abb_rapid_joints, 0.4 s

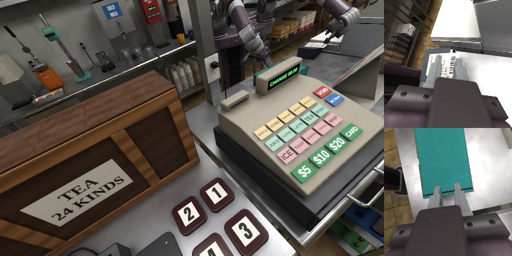R joints 8 61 2 57 -145 -77 59, 578 -134 167, -12 57 -81, 98 19 -1, 26. L joints 8 64 20 37 145 -103 -82, 459 373 148, -68 46 -57, 73 36 -58, 26. Torso joints 730. Base. Camera 1324 -667 579, -75 5 -66, 26 94 -22
T_ROB_R: MoveAbsJ [7.7,60.6,1.7,57.4,-145.4,-76.6,58.5], vmax, fine, tool0;
T_ROB_R: g_MoveTo 26.0;
T_ROB_L: MoveAbsJ [8.3,63.7,20.1,37.3,145.0,-103.0,-81.5], vmax, fine, tool0;
T_ROB_L: g_MoveTo 26.1;
Set_torso [729.9];
Set_base [0.0,0.0,0.0];

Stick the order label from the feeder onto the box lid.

T_ROB_R: MoveAbsJ [7.7,60.5,1.8,57.6,-145.3,-76.5,58.4], vmax, fine, tool0;
T_ROB_L: MoveAbsJ [9.3,76.5,14.7,30.3,144.9,-104.3,-84.9], vmax, fine, tool0;
Set_base [0.1,0.0,0.0];
